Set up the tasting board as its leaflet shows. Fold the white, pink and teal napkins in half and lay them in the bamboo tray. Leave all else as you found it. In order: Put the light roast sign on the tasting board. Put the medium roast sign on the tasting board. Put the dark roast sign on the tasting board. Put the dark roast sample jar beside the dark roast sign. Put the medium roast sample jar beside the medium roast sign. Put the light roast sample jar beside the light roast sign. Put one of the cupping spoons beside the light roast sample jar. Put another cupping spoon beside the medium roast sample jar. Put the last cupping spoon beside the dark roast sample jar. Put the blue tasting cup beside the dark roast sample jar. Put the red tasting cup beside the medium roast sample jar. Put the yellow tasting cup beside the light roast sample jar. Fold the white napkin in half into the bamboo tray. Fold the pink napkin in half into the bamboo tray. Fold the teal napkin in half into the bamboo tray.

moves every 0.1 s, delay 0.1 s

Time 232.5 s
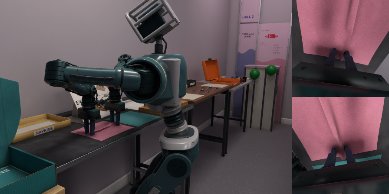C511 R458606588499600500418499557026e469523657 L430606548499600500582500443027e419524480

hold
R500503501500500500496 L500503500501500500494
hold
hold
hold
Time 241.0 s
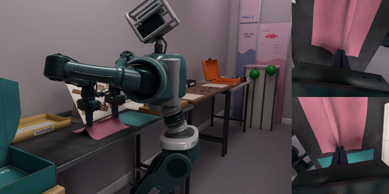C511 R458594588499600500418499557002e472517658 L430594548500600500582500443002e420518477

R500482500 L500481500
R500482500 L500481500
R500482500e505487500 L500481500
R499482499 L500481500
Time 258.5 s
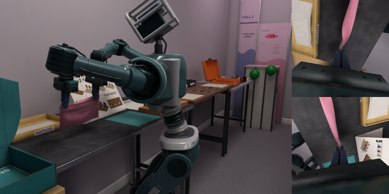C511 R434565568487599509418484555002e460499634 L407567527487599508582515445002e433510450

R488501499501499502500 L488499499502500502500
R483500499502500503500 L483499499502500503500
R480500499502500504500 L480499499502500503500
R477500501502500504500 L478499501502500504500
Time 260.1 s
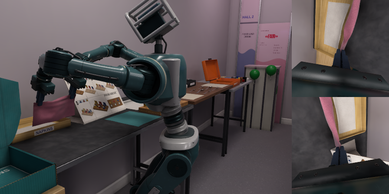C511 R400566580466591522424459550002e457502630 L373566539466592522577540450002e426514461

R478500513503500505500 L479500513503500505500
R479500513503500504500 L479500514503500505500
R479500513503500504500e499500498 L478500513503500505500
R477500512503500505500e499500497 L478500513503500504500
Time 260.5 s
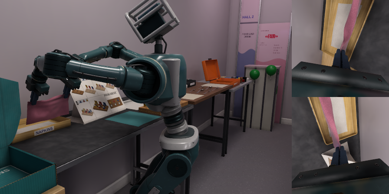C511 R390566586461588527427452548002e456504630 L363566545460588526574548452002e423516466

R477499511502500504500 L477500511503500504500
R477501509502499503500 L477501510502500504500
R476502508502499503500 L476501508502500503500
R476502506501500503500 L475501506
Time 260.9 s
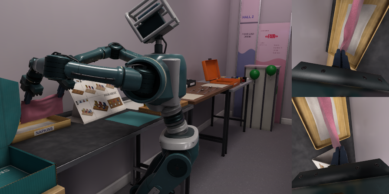C511 R380566591456585530429447546002e455505628 L353567550456585529571553453002e421518473

R476502504 L476502504501500502500
R475502503501500502500 L475502505
R474502503 L474503504501499502500
R476504503 L476504503
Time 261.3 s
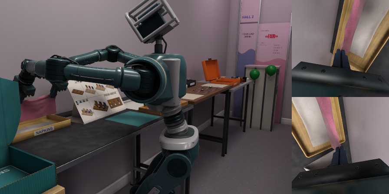C511 R369567593454583531431444546002e452509623 L342567553454583531569556454002e419521481

R478505502500500501500 L477505503501500501500
R480505501501500502500 L480506502
R483506501 L483506502
R489508501 L489507501500500501500
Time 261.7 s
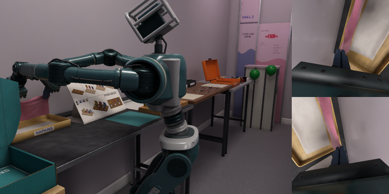C511 R360569595453582532431443545002e449514616 L333570554453582532569557455002e418525491

R495509501 L495509501
R498507500 L498508500
R500505500 L499505500
hold
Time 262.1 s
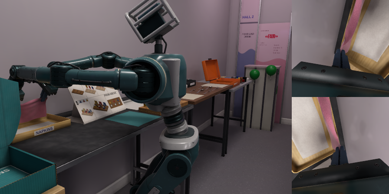C511 R356572595452582532432442545002e448518614 L330573555452582532569557455002e418528495

R500501500
L500500500
hold
hold
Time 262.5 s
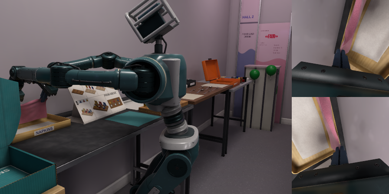C511 R356573595452582532432442545002e448518614 L329574555452582532568557455002e418528495

hold
hold
L500501500
R501501500499500500500 L501503500
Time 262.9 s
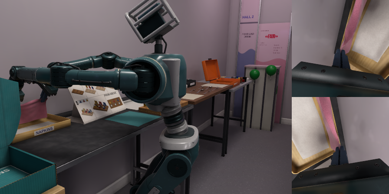C511 R356573595452582532432442545002e448518614 L329574554452582532568557455002e418528495

R502504499 L502505499
R502507499 L502506499
R503509498500500499500 L503508498500500499500
R504510498499500498500 L504511497499500498500
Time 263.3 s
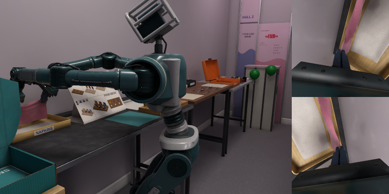C511 R357575594452582531432443545002e448518614 L330576554452582532568557455002e418528494

R506511497498500498500 L505512496499500498500
R507511496498500498500 L507511496498500498500
R508511495499500497500 L507510496498500498500
R508511495499500497500 L508510496498500497500
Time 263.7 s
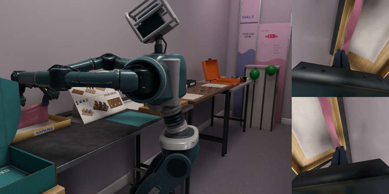C511 R359579593455584529430446547002e448520615 L332581553455584530570554454002e418530492

R508511495498500497500 L508511494498500497500
R508511495497500497500 L508511495498500497500
R509511495498500496500 L508511495498500496500
R509510495498500496500 L508510495498500496500
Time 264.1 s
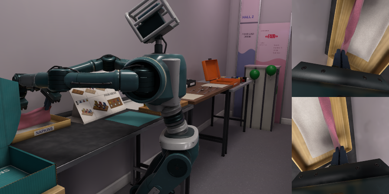C511 R363584591459587527428451548002e448522616 L336585550458587527572550452002e418531489

R509511494498500497500 L509510495498500496500
R509511495498500497500 L509510495498500497500
R509511495497500496500 L509511495498500497500
R509510495497500496500 L509510494497500496500
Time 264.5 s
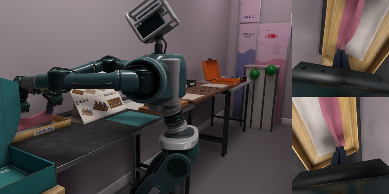C511 R367589588463590524425456549002e447524617 L340590548463590525575544451002e418532488

R509510495498500496500 L509510494497500496500
R509510495498500496500 L509510495498500496500e500498498
R509510494497500496500 L509510495498500496500
R509510494497500496500 L508508495497500496500
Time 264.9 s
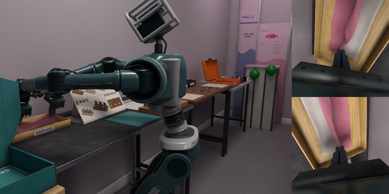C511 R371593586468593521423462551002e447526618 L344594546468592521577538449002e418532486

R509510494498500496500 L509510494497500496500
R509509494498500496500 L509509494498500496500
R509509494498500496500 L509508494498500497500
R509508496498500497500 L509507495498500497500
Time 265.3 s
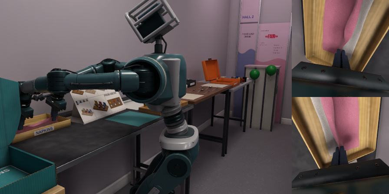C511 R375598583474595517421469552002e447528618 L347598543474595517579532448002e418533486

R507507496498500498500 L507506496498500497500
R505505497498500498500 L505505498
R503503498 L503503499499500499500
R502502499 L502502498
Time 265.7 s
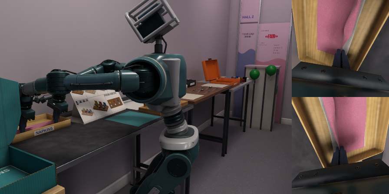C511 R378601582477596514420473553002e447529618 L350601542477596515580528447002e418533484

R501501499500500499500 L501501499500500499500
hold
hold
hold
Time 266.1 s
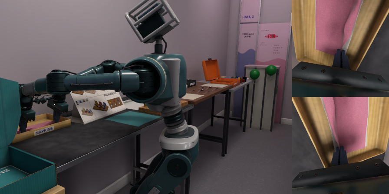C511 R378601581479597514419474553002e447530618 L351601541478596515581526447002e418533484

R500500500500500500523 L500500500500500500523
hold
hold
hold
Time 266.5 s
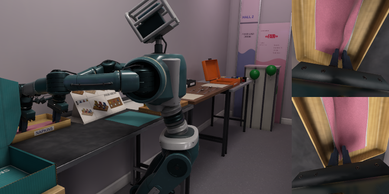C511 R378601581479597514419474553017e447530618 L351601541478596515581526447017e418533484

hold
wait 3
R501499500 L500498500
R501497500 L501496500
R502493499 L502493499
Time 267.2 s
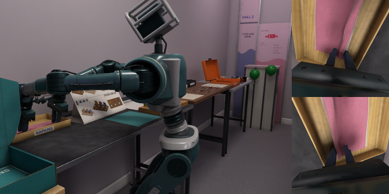C511 R378601581479597514419474553025e447529618 L351601541478596515581526447025e418533484

R503490498 L503491498
R504488498 L504488497
R504486498 L505485498
R505485499 L506484499
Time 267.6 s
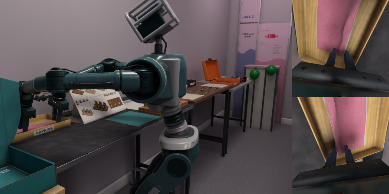C511 R380597580479597514419474553025e448527619 L352597540478596515581526447025e418531482

R506484500500500500505 L506484499499500499505
R506484502499500499500 L507485500
R505485503499500499508 L508485502499501499508
R505485504499500499500 L508485503499501498500
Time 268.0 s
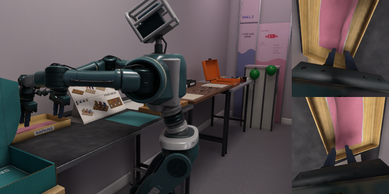C511 R382590580479597514419475553030e449523622 L355590540479597514581526447030e418527479

R506485504499501498503 L508485503499501498504
R506485505 L508485503
R505486505500500499503 L507486502499500498500
R504488504500500499500 L506488503499500498500
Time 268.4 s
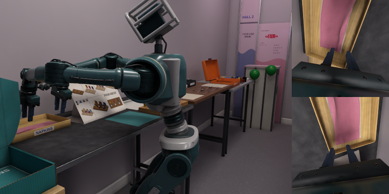C511 R384584582481597512419477554036e450519625 L358584541481597513581523446037e419523479

R504490503499500499500 L505491503499500499503
R503493502499500499500 L504493501
R501496501 L502496501
L501499500500501499500
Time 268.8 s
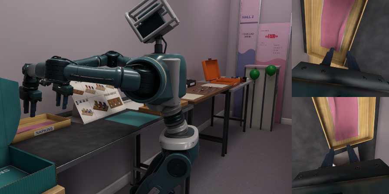C511 R386579584482598511419479555039e451517627 L361579542482598512581521446040e419521479

L500500500
L500500500500500500500
R500500500
hold
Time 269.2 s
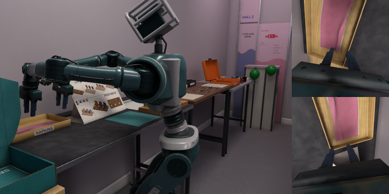C511 R386579584482598511419479555039e451517627 L361579542483598512581521445040e419521479

hold
L498501501
L496501502
L494503503
L491505504
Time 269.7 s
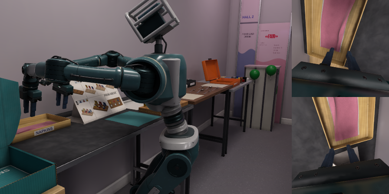C511 R386579584482598512419479555039e451517627 L360579543483598512581521445040e419521480

L487506507
L485507508
L484508508
L483508507
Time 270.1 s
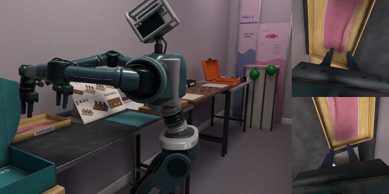C511 R386579584482598512419479555039e451517627 L355582545483598512581520445040e418524487

L484510507
L485511507
L487513506
L489514505
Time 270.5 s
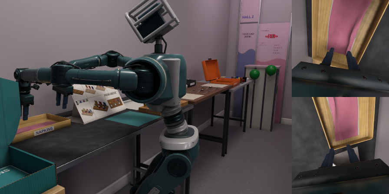C511 R386579584482598512419479555039e451517627 L348586548483598512581520445040e418528498

L491516504
L492516504
L493515503
L496512502e515513543
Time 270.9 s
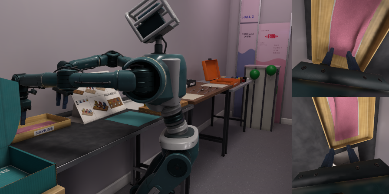C511 R386579584482598512419479555039e451517627 L344593550483598512581520445040e420533509

Re500496498 L499507500e511508529
hold
L499500499
hold
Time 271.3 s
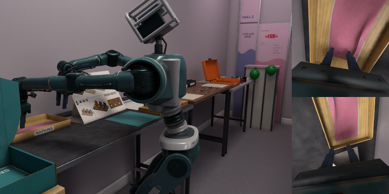C511 R386579584482598512419479555039e452516627 L343596551483598512581521445040e424537521

hold
hold
Le495498489
L500501500e493496477
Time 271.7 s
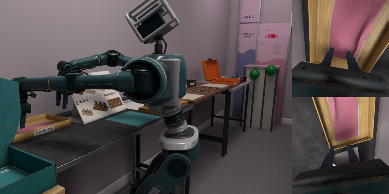C511 R386579584482598511419479555039e452516627 L343596551483598512581521445040e424537521

L501504499e494498480
L502506499e497502490
L502506500e498503492
L502506499
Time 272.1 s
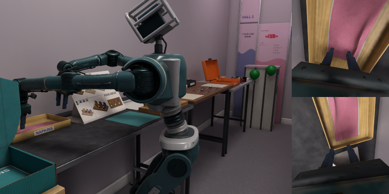C511 R386579584482598511419479555039e452515627 L344597551483598511581521445040e421537513

L502506497
L504505497
L505503497
L506501496
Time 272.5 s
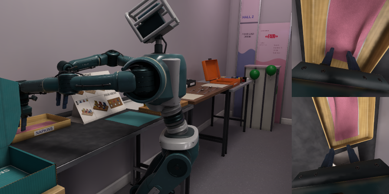C511 R386579584482598511419479555039e452515627 L345600550483598511581521445040e420537508

L507500496
L508501495
L508501496
L508500496
